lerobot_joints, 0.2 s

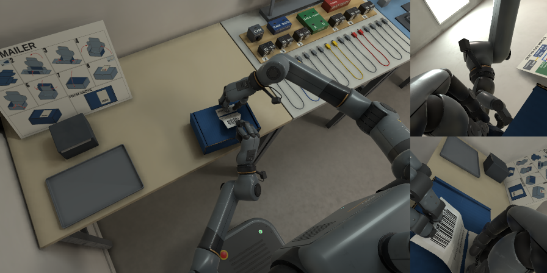R joints 41 42 -36 80 -98 63 136, 585 -73 942, 3 4 -100, 38 93 5, 10, tips 17 34 123, 25 60 125, 6 60 125, -13 40 67. L joints 8 24 -54 92 -119 -46 114, 501 -56 963, 97 -15 -20, -13 39 -91, 0, tips 17 -42 123, 24 -53 124, 6 -51 124, -14 -43 56. Torso joints 701. Base. Camera 213 315 1791, 34 -26 -90, -49 -87 7
{"right_j1.pos": 40.6, "right_j2.pos": 42.2, "right_j3.pos": -36.4, "right_j4.pos": 79.8, "right_j5.pos": -97.6, "right_j6.pos": 62.8, "right_j7.pos": 136.1, "right_grip.pos": 10, "right_thumb_x.pos": 16.7, "right_thumb_y.pos": 33.7, "right_thumb_z.pos": 123.3, "right_index_x.pos": 24.7, "right_index_y.pos": 60.0, "right_index_z.pos": 124.7, "right_middle_x.pos": 5.6, "right_middle_y.pos": 60.4, "right_middle_z.pos": 124.8, "right_ring_x.pos": -13.1, "right_ring_y.pos": 40.3, "right_ring_z.pos": 67.0, "left_j1.pos": 8.1, "left_j2.pos": 24.3, "left_j3.pos": -54.2, "left_j4.pos": 92.3, "left_j5.pos": -118.7, "left_j6.pos": -46.3, "left_j7.pos": 114.1, "left_grip.pos": 0, "left_thumb_x.pos": 16.5, "left_thumb_y.pos": -41.9, "left_thumb_z.pos": 122.5, "left_index_x.pos": 24.0, "left_index_y.pos": -52.7, "left_index_z.pos": 123.9, "left_middle_x.pos": 5.6, "left_middle_y.pos": -51.4, "left_middle_z.pos": 123.6, "left_ring_x.pos": -13.6, "left_ring_y.pos": -43.0, "left_ring_z.pos": 55.9, "t1.pos": 700.9, "forward.pos": 0.0, "left.pos": 0.0, "turn_left.pos": 0.0}

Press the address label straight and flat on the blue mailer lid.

{"right_j1.pos": 40.5, "right_j2.pos": 42.1, "right_j3.pos": -36.5, "right_j4.pos": 79.7, "right_j5.pos": -97.7, "right_j6.pos": 62.7, "right_j7.pos": 136.0, "right_grip.pos": 10, "right_thumb_x.pos": 16.6, "right_thumb_y.pos": 33.2, "right_thumb_z.pos": 123.7, "right_index_x.pos": 24.7, "right_index_y.pos": 60.1, "right_index_z.pos": 125.0, "right_middle_x.pos": 5.6, "right_middle_y.pos": 60.5, "right_middle_z.pos": 124.8, "right_ring_x.pos": -13.1, "right_ring_y.pos": 41.0, "right_ring_z.pos": 66.5, "left_j1.pos": 8.1, "left_j2.pos": 24.3, "left_j3.pos": -54.2, "left_j4.pos": 92.4, "left_j5.pos": -118.7, "left_j6.pos": -46.2, "left_j7.pos": 114.1, "left_grip.pos": 0, "left_thumb_x.pos": 18.0, "left_thumb_y.pos": -49.4, "left_thumb_z.pos": 120.2, "left_index_x.pos": 23.5, "left_index_y.pos": -47.8, "left_index_z.pos": 122.0, "left_middle_x.pos": 5.6, "left_middle_y.pos": -48.8, "left_middle_z.pos": 122.5, "left_ring_x.pos": -13.5, "left_ring_y.pos": -43.0, "left_ring_z.pos": 55.8, "t1.pos": 700.7, "forward.pos": 0.0, "left.pos": 0.0, "turn_left.pos": 0.0}
